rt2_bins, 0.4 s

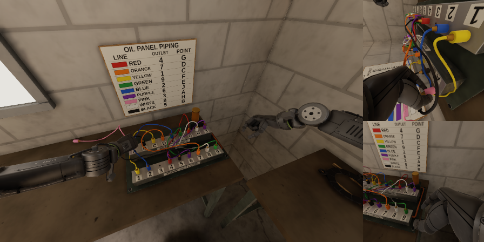R 498 -264 178, -20 57 -80, 97 21 -9, 16, tips 13 19 104, 13 59 105, 5 36 63, -8 33 56, -18 33 50. L 505 235 97, 65 40 -64, -52 85 1, 5, tips 15 -27 104, 13 -52 105, 6 -37 56, -8 -35 50, -18 -34 46. Base. Head 0 42. Camera 137 0 569, 74 0 -67, 0 -100 0

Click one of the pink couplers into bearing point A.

0 128 128 128 128 128 128 203 128 128 128 128 128 128 128 128 128 128 128 128 128 128 128 131 119 129 128 128 128 255 128 128 128 128 128 128 128 128 128 128 128 128 128 128 128 128 128 128 128 128
